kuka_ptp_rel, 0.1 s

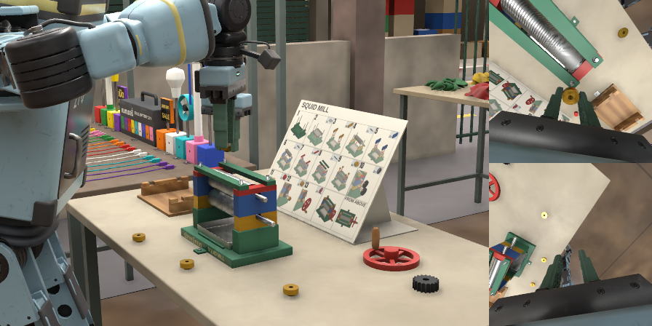R joints 102 68 -78 113 -84 103 61, 397 -357 315, -1 0 -100, -26 -97 0, 30. L joints 112 31 -109 113 94 -74 139, 394 110 206, 0 0 -100, -86 52 0, 29. Torso joints 503. Base. Camera 421 -1522 544, 1 97 -23, 100 -1 -2

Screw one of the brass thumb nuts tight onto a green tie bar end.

L: PTP_REL {A1 -0.32, A2 -0.40, A3 -0.11, A4 0.09, A5 -0.38, A6 0.24, A7 0.56}
L: GRIP(0.4)
